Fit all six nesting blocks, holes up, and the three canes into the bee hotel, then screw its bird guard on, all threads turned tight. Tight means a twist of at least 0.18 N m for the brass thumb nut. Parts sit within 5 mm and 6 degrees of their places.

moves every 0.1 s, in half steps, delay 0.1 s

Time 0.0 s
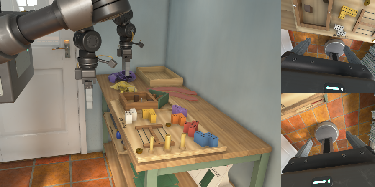C519 R456585468500600500519500402110e477498414 L483587580500600500519500402110e431500607

hold
R500494500 L500494500
R500482500e500482500 L500482500e500482500
R500464500e500464500 L500464500e500464500
R499450498e500452500 L499448498e500450500
R497442500e497446497 L497442500e499448498
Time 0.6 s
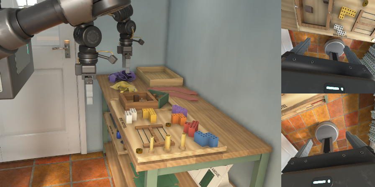C519 R456580468500600500519500402110e477494414 L483582580500600500519500402110e430496607

R499446498e497448497 L499444498e499450498
R500454500e500454500 L500454500e500456500
R500456500e500456500 L500456500e500456500
R500458500e501458502 L501460502e500458500
R500472500e505468503 L500472500e503464500
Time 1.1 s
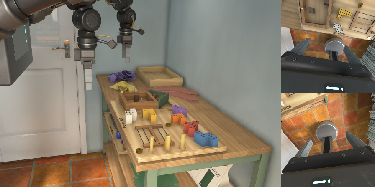C519 R456567468500600500519500402110e477480414 L483568580500600500519500402110e430482607

hold
hold
hold
hold
hold
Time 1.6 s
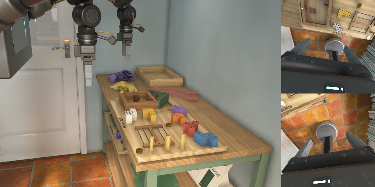C519 R456566468500600500519500402110e478478414 L483567580500600500519500402110e431480607

hold
B501500496
B504500486
B507500474
R503500497 L505500496 B510500462
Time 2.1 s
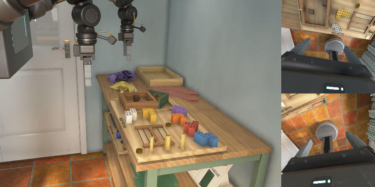C519 R456565465500600500515500401110e476478410 L488567576500600500516500401110e437480605

R503500495 B512499453
B515499443
R499500496 L501498494 B517499436
B519499430
B520499425
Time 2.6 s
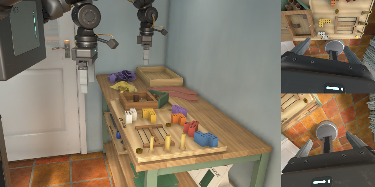C519 R459565448500600500497500400110e470478393 L511567551500600500497500400110e462480591

L502500499 B521498421
R500500497 B522498419
B521498422
B521498424
B520499427
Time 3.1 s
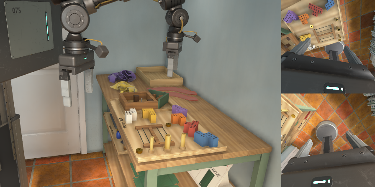C519 R457566421500600500468500405110e451478366 L536567504500600500468500405110e500480558

B518499433
B516499440
B514499448
L497498503 B511499459
R500500503 B508499470
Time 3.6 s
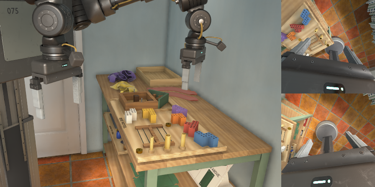C519 R449566401500600500448500415110e430478348 L546567465500600500448500415110e524480523

L498498507 B505499480
hold
R501498504 L501500507
hold
hold
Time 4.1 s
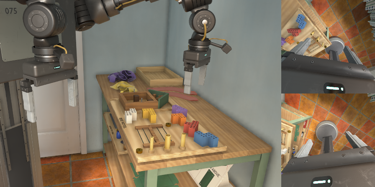C519 R447565398500600500444500417110e424478344 L546567457500600500444500417110e529480513

hold
hold
L508514509500504500460
L519530523500508500460
L532552538500512500460
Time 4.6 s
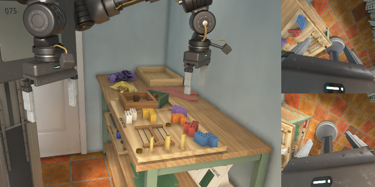C519 R447565398500600500444500417110e424478344 L547568458500600500442500418103e529480514

L540564545500514500460
L548574551500516500468
L549578553500518500500
L550582557500518500500
L550580557499518498500e512560529
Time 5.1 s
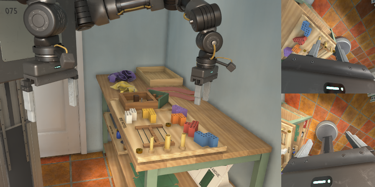C519 R448565398500600500444500417110e424478344 L558585470499600500432500427049e532490520

L550580557499518498500e512574529
L549580555499518498500
L550582557500518500500
L551580554502520499500e505562506
L549580553502518499500e503562497
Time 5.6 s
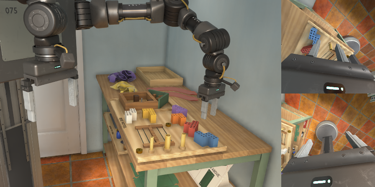C519 R448565398500600500444500417110e424478344 L570605484499600500421499438049e534506525

L546580552499518498500
L544578549499516498500
L539574543499514498500e497564484
L528564531502510499500e495562478
L518548519502506499500e495548481
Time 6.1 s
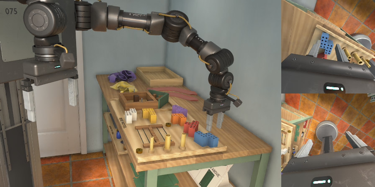C519 R448565398500600500444500417110e424478344 L581625496499600500414499450049e535521523

L508528506e497522487
L501508502499502498500e502504499
hold
hold
L500500500
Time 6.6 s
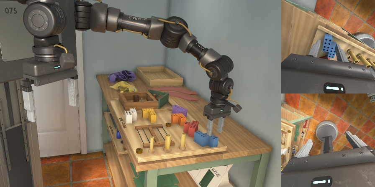C519 R447565398500600500444500417110e424478344 L582629498500600500412500452049e534527521

L502508499
L502522499
L500536500
L500542500
L500536500
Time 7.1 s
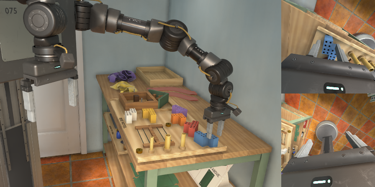C519 R447565398500600500444500417110e424478344 L582634498500600500412500452049e533530519

L500520500
hold
hold
L500498500500498500460
L500498500500498500460
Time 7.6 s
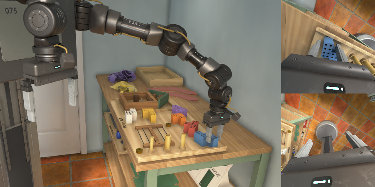C519 R447565398500600500444500417110e424478344 L583638498500600500412500452049e533534517

L500500500500500500460
L500500500500500500460
hold
hold
L500488500
L500468500
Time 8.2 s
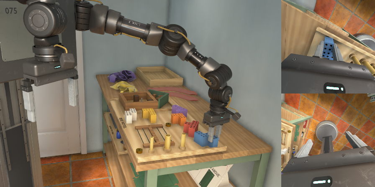C519 R448565398500600500444500417110e424478344 L583638498500600500413500451028e533534517

L495442504
L486420514500502500500
L468424537
L448444562501504502500
L430470582501506502500e482456619
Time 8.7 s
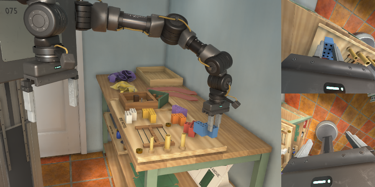C519 R448565398500600500444500417110e424478344 L580624501501600500412500452028e534523528

L425482588500506503500
L421486590498506501500
L423488588498506501500
L423486588500506500500
L423488588501506502500
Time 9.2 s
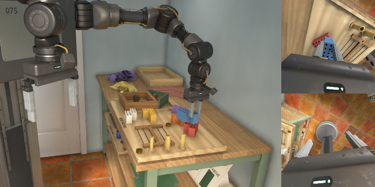C519 R448565398500600500444500417110e424478344 L562619521500600500410500456028e526515558

L423488588501506502500
L423488588501506502500
L424488590498506501500
L424486590498506501500
L424486590500506500500
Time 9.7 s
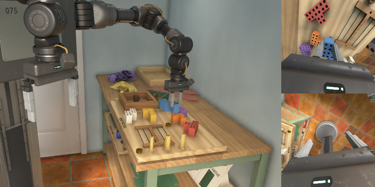C519 R448565398500600500444500417110e424478344 L543616543500600500408500461028e510515583

L423488588501506502500
L423488588501506502500
L423488588501506502500
L424488587500506500500
L423488588500506500500
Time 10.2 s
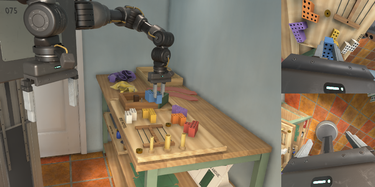C519 R448565398500600500444500417110e424478344 L524613565500600500406500466028e485517602

L423488588500506500500e391482541
L423488588e398470533
L425488588501504502500e401470525
L425492588501506502500e397480521
L433512579500506500500
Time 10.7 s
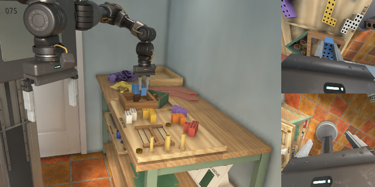C519 R447565398500600500444500417110e424478344 L505610587500600500405500470028e458513612

L449542558500504500500
L470558536
L489556515
L498540501
hold
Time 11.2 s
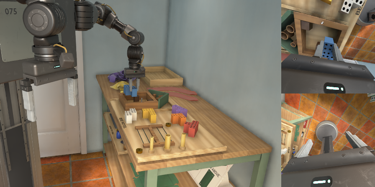C519 R448565398500600500444500417110e424478344 L495620600500600499404499473028e447515613

L499504498
hold
hold
hold
L504502502
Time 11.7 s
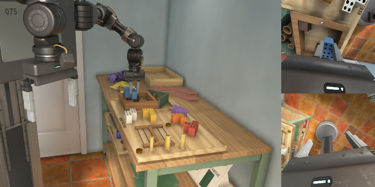C519 R447565398500600500444500417110e424478344 L494622600500600500404500473028e448516613

L505502503
L504504502
L500506500
L500508500
L500510500
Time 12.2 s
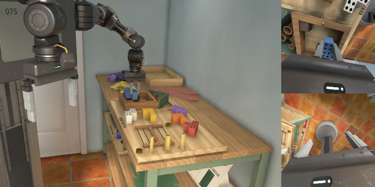C519 R448565398500600500444500417110e424478344 L495623600500600500404500473028e448516613

L500512500
L500512500
L497510500e497510500
L499510498
L499510498
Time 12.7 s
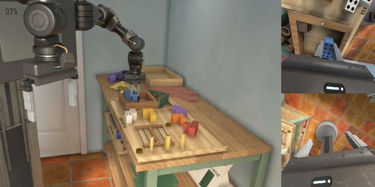C519 R448565398500600500444500417110e424478344 L495626600500600500404500473028e449518613

L500512500
L500512500
L499512498
L497510500
L498510501
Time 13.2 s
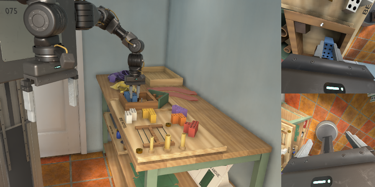C519 R448565398500600500444500417110e424478344 L495629600500600500404500473028e450520613

L498510501
L500512500
L500512500
L499512498
L499510498
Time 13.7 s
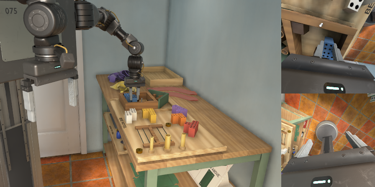C519 R448565398500600500444500417110e424478344 L495632600500600500404499473028e451522613

L500510500
L500510500
L500510500
L500506500
hold
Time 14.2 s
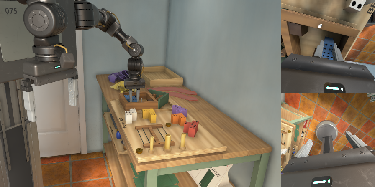C519 R448565398500600500444500417110e424478344 L495635600500600500404500473028e452523612

hold
L500502500500500500510
L500502500500500500508
hold
hold
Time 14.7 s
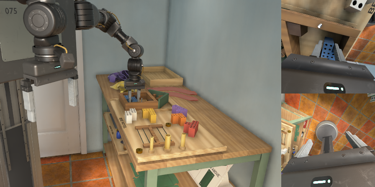C519 R448565398500600500444500417110e424478344 L495635600500600500404500473036e452523612

L500494500
L499474498502500499500
L502452499e478476505
L510428497502498499500e478468505
L526420491500494500500e497466503
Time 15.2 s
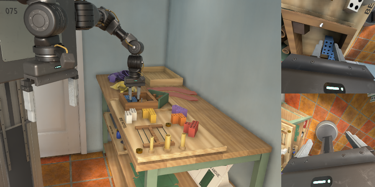C519 R448565398500600500444500417110e424478344 L496627600501600500404501473036e449519613

L561440480500488500500e543480495
L596476469498482501513e585502486
L618502464498480501500e613512476
L624510461500478500500e621512467
L618512464500478500500e617508459
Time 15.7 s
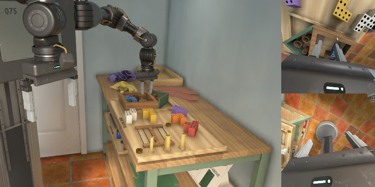C519 R448565398500600500444500417110e424478344 L515620594500600500408500461047e463518611

L617510462500478500500e620504450
L615508463502480499500e616494442
L618510464502480499500e617490431
L612516466500480500500e609496425
L604522468500482500500e597508419
